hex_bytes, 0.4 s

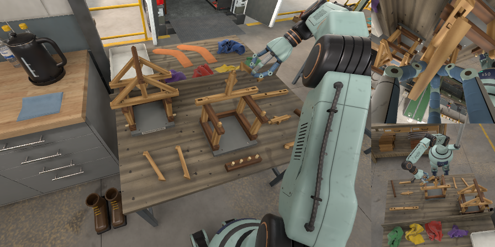R 275 423 585, -62 78 -11, 28 8 -96, 17, tips 0 -21 147, 9 10 143, -10 10 143. Base. Head -17 53. Camera 1526, 0 80 61, 100 0 0

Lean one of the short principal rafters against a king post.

8CD7DB92E82B7C9867FE18008027FF7ED7F27FE8027FF7FD800800800800800
